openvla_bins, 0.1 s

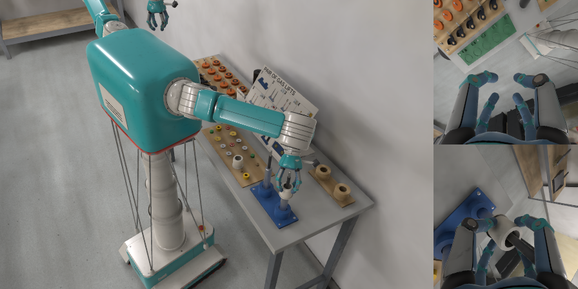R 255 159 1252, -12 99 12, -81 -2 -58, 43, tips 0 -28 123, 28 0 123, 0 28 123, -29 0 123. L -272 -555 1620, 1 74 68, 62 53 -58, 40, tips 0 27 123, 26 0 123, 0 -26 123, -27 0 123. Base. Camera 1120, -1 -74 -67

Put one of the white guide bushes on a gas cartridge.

128 140 139 128 128 128 57 128 128 128 128 128 128 128 128 128 128 128 128 128 128 128 128 128 128 81 128 128 128 128 128 128 128 128 128 128 128 128 128 128 128
